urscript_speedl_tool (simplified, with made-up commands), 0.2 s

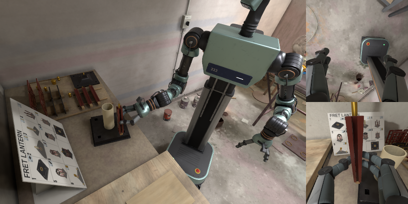R -86 640 565, -86 28 -43, -46 -3 89, 17, tips 0 -18 144, 12 17 146, -12 15 146. L 645 793 529, 0 100 0, -89 0 46, 126, tips 0 75 145, 12 -74 147, -12 -74 147. Base. Camera 1669, 7 67 74, 99 -11 0

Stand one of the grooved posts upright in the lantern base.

right: speedl(in_tool([-0.080, 0.108, -0.088, -0.05, 0.06, 0.10]), a=5)
right: rq_move(251)
right: set_thumb([0.000, 0.000, 0.000])
right: set_index([0.000, 0.000, 0.000])
right: set_middle([0.000, 0.000, 0.000])
left: speedl(in_tool([0.000, 0.002, -0.001, 0.00, 0.00, 0.00]), a=5)
left: rq_move(0)
left: set_thumb([0.000, 0.000, 0.000])
left: set_index([0.000, 0.000, 0.000])
left: set_middle([0.000, 0.000, 0.000])
set_base([0.000, 0.000, 0.00])
